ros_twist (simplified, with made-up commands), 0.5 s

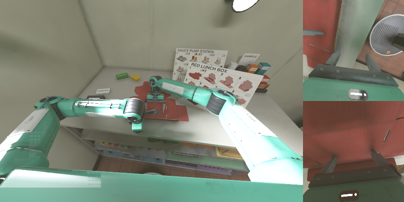R 571 5 18, -46 0 -89, 0 -100 0, 110. L 418 87 66, 17 -1 -99, -98 -10 -17, 80. Base. Head 3 47. Camera 133 5 598, 67 4 -74, 5 -100 0

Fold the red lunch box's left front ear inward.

right_twist: {linear: {x: 0.000, y: 0.001, z: 0.000}, angular: {x: 0.00, y: 0.00, z: 0.00}}
right_gripper: {position: 0.110}
left_twist: {linear: {x: -0.016, y: 0.132, z: 0.027}, angular: {x: -0.25, y: -0.01, z: 1.14}}
left_gripper: {position: 0.080}
cmd_vel: {linear: {x: 0.000, y: 0.000}, angular: {z: 0.000}}
head: {pan: 0.00, tilt: 0.00}
